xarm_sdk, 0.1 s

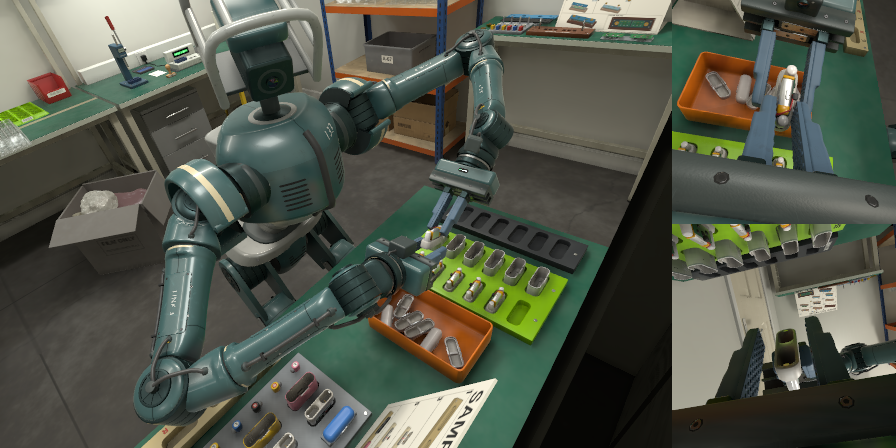R 393 9 139, 1 94 -35, -100 1 -1, 36. L 393 43 168, 1 -86 -51, -100 1 -3, 15. Base. Camera 667 -430 643, -59 50 -63, 73 67 -15
right.set_servo_cartesian([393.1, 8.6, 139.4, -178.1, 69.5, -88.5])
right.set_gripper_position(281)
left.set_servo_cartesian([392.9, 43.3, 167.5, -177.2, -59.3, -92.9])
left.set_gripper_position(115)
base.move(0.0, 0.0, 0.0)

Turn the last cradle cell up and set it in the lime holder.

right.set_servo_cartesian([392.9, -2.2, 140.9, -178.0, 69.4, -88.4])
left.set_servo_cartesian([392.8, 43.3, 167.6, -177.1, -59.3, -92.8])
left.set_gripper_position(95)
base.move(-0.1, 0.2, 0.0)
